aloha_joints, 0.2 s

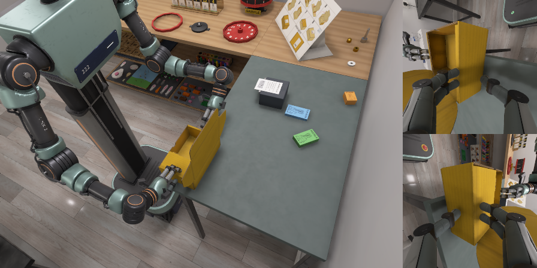R joints 3 21 83 77 -87 -92, 444 -181 888, 6 83 -56, 3 56 83, 34, tips 0 -26 146, 12 26 147, -12 25 147. L joints 12 2 81 52 -94 -91, 472 74 884, -4 -76 -65, 5 65 -76, 38, tips 0 28 145, 12 -27 146, -12 -27 146. Torso joints 811. Base. Camera 811 -500 1764, -33 49 -81, 90 41 -11
[0.205, 0.037, 1.408, 0.899, -1.639, -1.592, 0.30, 0.000, 0.028, 0.145, 0.012, -0.027, 0.146, -0.012, -0.027, 0.146, 0.060, 0.359, 1.454, 1.336, -1.519, -1.606, 0.27, 0.000, -0.026, 0.146, 0.012, 0.026, 0.147, -0.012, 0.025, 0.147, 0.811, 0.000, 0.000, 0.000]

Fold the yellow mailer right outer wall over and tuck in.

[0.202, 0.029, 1.393, 0.865, -1.634, -1.598, 0.18, 0.000, 0.028, 0.145, 0.012, -0.011, 0.143, -0.012, -0.016, 0.145, 0.062, 0.315, 1.515, 1.166, -1.544, -1.530, 0.32, 0.000, -0.027, 0.146, 0.012, 0.030, 0.148, -0.012, 0.030, 0.148, 0.810, 0.000, 0.000, 0.000]
